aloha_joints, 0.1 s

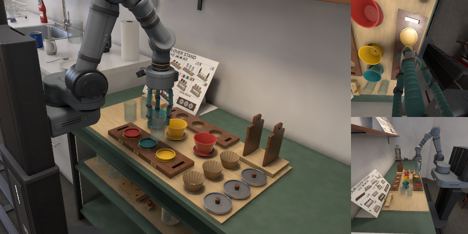R joints 90 -79 12 132 -9 43 11, 315 -199 959, 0 2 -100, -56 -83 -2, 57. Torso joints 770. Base. Camera -358 -974 1500, 62 63 -46, 73 -68 5
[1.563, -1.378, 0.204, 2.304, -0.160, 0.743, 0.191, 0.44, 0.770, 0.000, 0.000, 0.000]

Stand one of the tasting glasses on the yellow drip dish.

[1.586, -1.286, 0.267, 2.245, -0.178, 0.733, 0.098, 0.38, 0.770, 0.000, 0.000, 0.000]
